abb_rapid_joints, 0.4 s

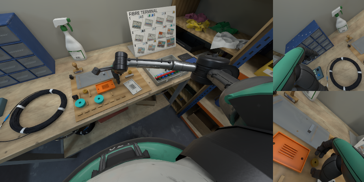R joints 68 34 -80 108 35 -77 69, 494 -31 940, -1 0 -100, 99 11 -1, 36, tips 15 21 124, 23 72 125, 6 72 125, -10 40 66, -21 39 60. L joints 95 86 -42 117 89 -105 37, 361 378 1301, 0 -1 -100, -99 -16 0, 96, tips 15 12 123, 21 -106 124, 4 -106 125, -13 -107 122, -28 -104 102. Torso joints 318. Base. Head -18 52. Camera 95 -23 1364, 54 -19 -82, -30 -95 2
T_ROB_R: MoveAbsJ [68.1,34.0,-80.0,107.6,35.3,-76.9,68.7], vmax, fine, tool0;
T_ROB_R: g_MoveTo 35.8;
T_ROB_R: Set_thumb [15.3,21.4,124.1];
T_ROB_R: Set_index [23.5,72.2,125.5];
T_ROB_R: Set_middle [6.2,72.1,125.0];
T_ROB_R: Set_ring [-10.0,40.1,66.0];
T_ROB_R: Set_little [-21.2,39.1,59.8];
T_ROB_L: MoveAbsJ [94.5,86.1,-41.8,116.6,89.0,-105.2,36.6], vmax, fine, tool0;
T_ROB_L: g_MoveTo 96.0;
T_ROB_L: Set_thumb [15.1,12.0,123.1];
T_ROB_L: Set_index [21.1,-105.7,124.2];
T_ROB_L: Set_middle [4.0,-106.2,125.3];
T_ROB_L: Set_ring [-12.5,-106.9,121.5];
T_ROB_L: Set_little [-28.1,-104.4,102.2];
Set_torso [318.4];
Set_base [0.0,0.0,0.0];
Set_head [-17.6,51.9];

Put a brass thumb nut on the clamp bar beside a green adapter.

T_ROB_R: MoveAbsJ [66.9,34.0,-80.6,106.8,34.1,-75.3,68.5], vmax, fine, tool0;
T_ROB_R: g_MoveTo 36.3;
T_ROB_R: Set_thumb [15.4,21.1,124.2];
T_ROB_R: Set_index [23.6,72.4,125.4];
T_ROB_R: Set_middle [6.2,72.3,125.1];
T_ROB_R: Set_ring [-9.9,40.0,66.4];
T_ROB_R: Set_little [-20.8,39.1,60.0];
Set_base [-0.1,-0.1,0.0];
